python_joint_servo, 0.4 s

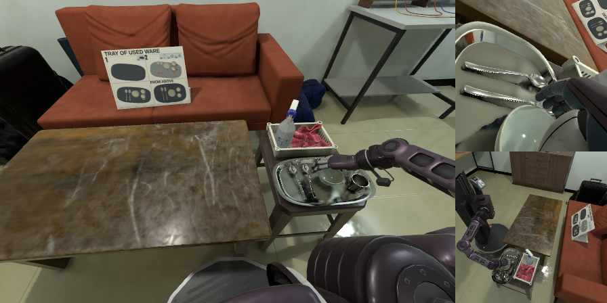R joints 104 109 -127 85 127 -53 -80, 280 -508 43, 0 0 -100, 79 61 0, 81, tips 13 -18 99, 18 96 100, 3 97 101, -11 98 98, -24 95 81. Torso joints 303. Base. Head -24 49. Camera 121 -35 571, 60 -27 -75, -41 -91 0
arm.servo_j([1.815, 1.899, -2.210, 1.492, 2.218, -0.918, -1.393])
arm.gripper.move(0.081)
arm.move_thumb(0.013, -0.018, 0.099)
arm.move_index(0.018, 0.096, 0.100)
arm.move_middle(0.003, 0.097, 0.101)
arm.move_ring(-0.011, 0.098, 0.098)
arm.move_little(-0.024, 0.095, 0.081)
torso.move(0.303)
base.move(0.000, 0.000, 0.000)
head.move(-0.420, 0.851)

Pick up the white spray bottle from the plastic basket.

arm.servo_j([1.774, 1.927, -2.088, 1.535, 2.168, -0.978, -1.321])
arm.move_index(0.018, 0.096, 0.099)
arm.move_little(-0.024, 0.095, 0.080)
base.move(0.000, 0.000, 0.001)
